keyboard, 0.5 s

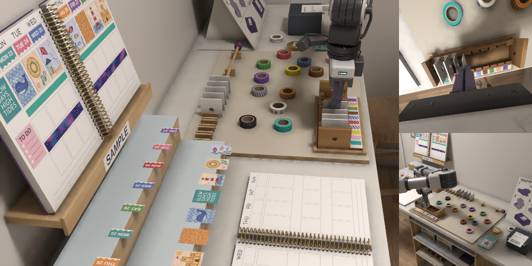R 265 562 977, -2 100 7, 20 -6 98, 3. Camera 647, -4 53 84, 100 8 0

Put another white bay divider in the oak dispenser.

> a1 f2 w2 k1 x2
